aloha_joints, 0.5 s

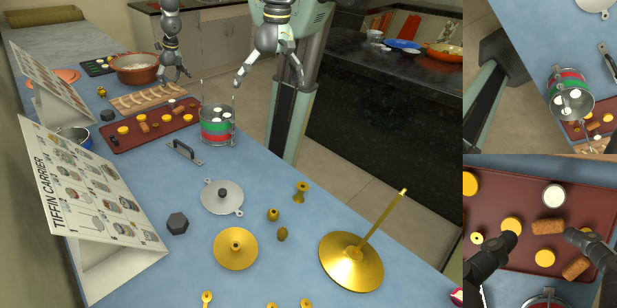R joints 111 39 -131 121 -69 -7 -21, 453 -269 1010, 8 -19 -98, -99 -14 -5, 43, tips 0 -31 145, 23 102 129, 0 30 147, -23 99 132. L joints 135 46 -126 123 -72 24 -53, 449 243 1182, -1 0 -100, 83 -56 0, 126, tips 0 85 139, 23 -84 140, 0 -84 140, -23 -84 140. Torso joints 864. Base. Camera 937 600 1456, -53 -53 -67, -72 69 2
[2.355, 0.796, -2.199, 2.140, -1.265, 0.427, -0.921, 1.00, 0.000, 0.085, 0.139, 0.023, -0.084, 0.140, 0.000, -0.084, 0.140, -0.023, -0.084, 0.140, 1.931, 0.679, -2.279, 2.107, -1.196, -0.114, -0.366, 0.34, 0.000, -0.031, 0.145, 0.023, 0.102, 0.129, 0.000, 0.030, 0.147, -0.023, 0.099, 0.132, 0.864, 0.000, 0.000, 0.000]

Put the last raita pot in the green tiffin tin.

[2.354, 0.797, -2.199, 2.141, -1.264, 0.425, -0.921, 1.00, 0.000, 0.086, 0.138, 0.023, -0.085, 0.140, 0.000, -0.084, 0.140, -0.023, -0.084, 0.140, 1.743, 0.699, -2.288, 2.033, -1.191, -0.276, -0.532, 0.34, 0.000, -0.031, 0.145, 0.023, 0.103, 0.129, 0.000, 0.030, 0.147, -0.023, 0.102, 0.129, 0.865, 0.000, 0.000, 0.000]
